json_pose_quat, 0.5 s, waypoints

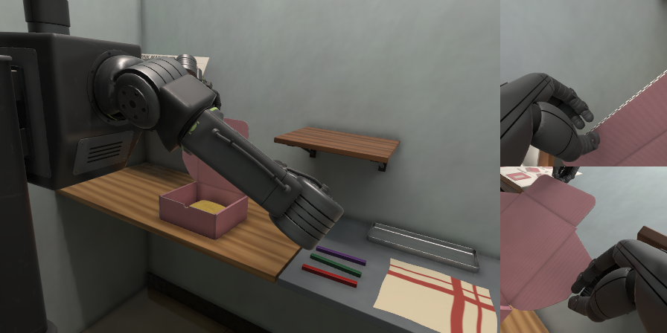R 562 -226 202, 61 43 -67, 55 39 74, 3, tips 13 31 104, 17 47 105, 3 47 105, -11 47 102, -23 49 92. L 655 35 367, 23 -2 -97, -97 8 -23, 12, tips 13 -28 103, 18 -53 105, 3 -54 105, -11 -55 103, -23 -56 92. Base. Camera -332 -563 528, 87 39 -29, 42 -90 7
{"right": {"position": [0.562, -0.226, 0.202], "rotation": [0.187, 0.420, 0.811, 0.361], "gripper": 0.003, "thumb": [0.013, 0.031, 0.104], "index": [0.017, 0.047, 0.105], "middle": [0.003, 0.047, 0.105], "ring": [-0.011, 0.047, 0.102], "little": [-0.023, 0.049, 0.092]}, "left": {"position": [0.655, 0.035, 0.367], "rotation": [0.078, -0.673, 0.731, -0.085], "gripper": 0.012, "thumb": [0.013, -0.028, 0.103], "index": [0.018, -0.053, 0.105], "middle": [0.003, -0.054, 0.105], "ring": [-0.011, -0.055, 0.103], "little": [-0.023, -0.056, 0.092]}, "base": [0.000, 0.000, 0.000]}

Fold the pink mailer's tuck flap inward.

{"right": {"position": [0.562, -0.226, 0.201], "gripper": 0.002, "thumb": [0.013, 0.032, 0.104]}, "left": {"position": [0.658, 0.035, 0.342], "rotation": [0.072, -0.673, 0.732, -0.077], "gripper": 0.015, "thumb": [0.013, -0.025, 0.104], "middle": [0.003, -0.053, 0.105], "ring": [-0.011, -0.054, 0.103], "little": [-0.023, -0.055, 0.092]}}
